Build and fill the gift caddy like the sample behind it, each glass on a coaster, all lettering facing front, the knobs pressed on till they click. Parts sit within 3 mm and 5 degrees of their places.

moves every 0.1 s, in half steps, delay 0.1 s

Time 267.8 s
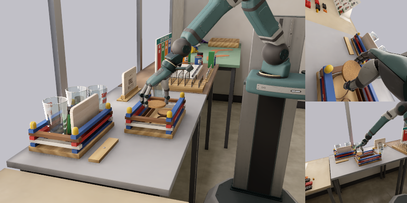C519 R506596535500600500408500461073t516503624i524590625m506591626e594489576

Rt499508500
hold
hold
hold
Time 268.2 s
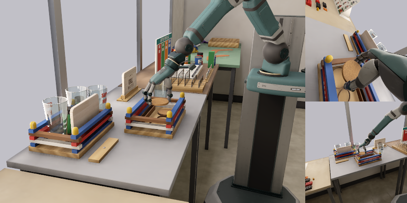C519 R507597536500600500408500461073t515503624i524590625m506591626e595489578

hold
hold
R501512497
R501524497498502501500
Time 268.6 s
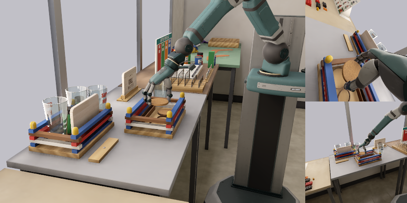C519 R506597537500600500408500461073t515503624i524590625m506591626e595489578

R500540496
R500552496498502501500
R502566499
R500572500
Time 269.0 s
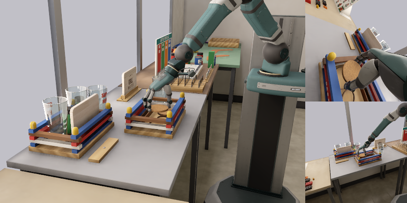C519 R507608536499600499407499462073t515503624i524590625m506591626e590494575

R500564500
R500550500
R500528500
R500510500t501506500i500496500
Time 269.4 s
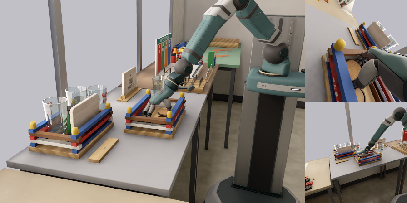C519 R506619536499600499407499462073t515503624i524590625m506590626e584500573

Rt500502500i500499500m500499500
Rt500499500i500501500m500501500
Rt500497500i500504500m500504500
Rt500495500i500505500m500506500
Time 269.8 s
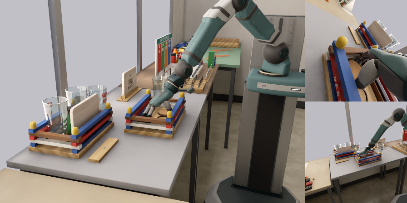C519 R506619536499600499407499462076t515501624i524592625m506592626e584500573

Rt500495500i500505500m500506500
Rm500503500
Ri500501500
Rt501498500m500499500
R498496505
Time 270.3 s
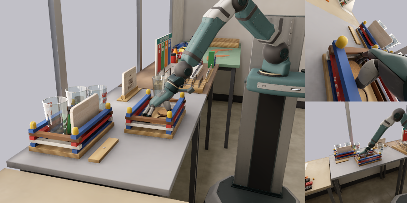C519 R506620536499600499407499462085t514497624i524597625m506597626e584500573

R496488509500502500500
R495468507t501500500
R497448504t500501500
R501432502t500502500
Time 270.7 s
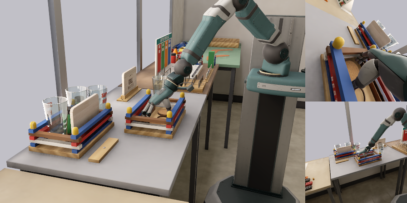C519 R506613537499600499407499463086t516496624i524597625m506596626e587496575

R500426500
R500436500
R500452500
R500474500
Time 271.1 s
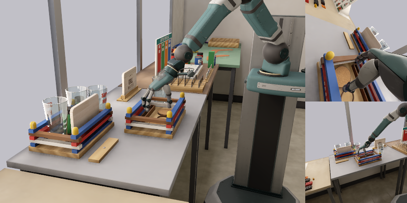C519 R506600537499600499407499463084t516498624i524597625m506596626e594490578

R500490500
hold
hold
hold
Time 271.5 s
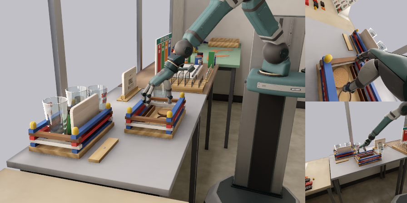C519 R506598537499600499407499463084t516498624i524597625m506596626e594489578

hold
R499502498
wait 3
R481496524500504500500t500513500i500488500m500489500
R461492549500510500500
